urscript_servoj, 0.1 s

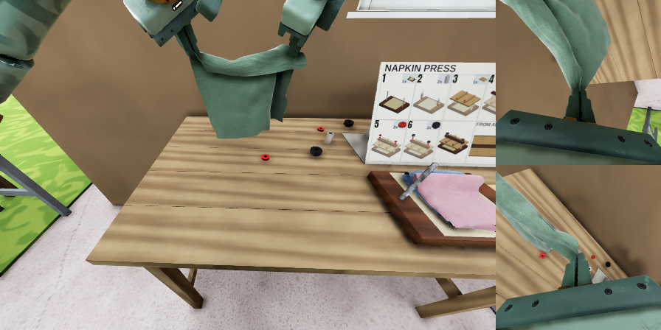R joints 148 25 -96 86 115 -101 36, 662 -123 312, 70 -5 -71, 58 -55 61, 2. L joints 125 19 -63 82 105 -124 -40, 675 93 310, 70 -4 -71, -46 74 -50, 2. Torso joints 141. Base. Head -3 41. Camera 248 -5 358, 75 -4 -66, -5 -100 0
servoj([2.5885, 0.4387, -1.6717, 1.4994, 2.0154, -1.7691, 0.6344]) # right
rq_move(250) # right
servoj([2.1902, 0.3266, -1.0918, 1.4356, 1.8387, -2.1685, -0.7010]) # left
rq_move(251) # left
set_torso([0.141])
set_base([0.000, 0.000, 0.0000])
set_head([-0.0498, 0.7208])

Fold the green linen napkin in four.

servoj([2.5899, 0.4291, -1.6730, 1.4942, 2.0160, -1.7713, 0.6377]) # right
servoj([2.1869, 0.3358, -1.0882, 1.4430, 1.8390, -2.1665, -0.7038]) # left
rq_move(249) # left
set_base([0.000, 0.015, -0.0048])
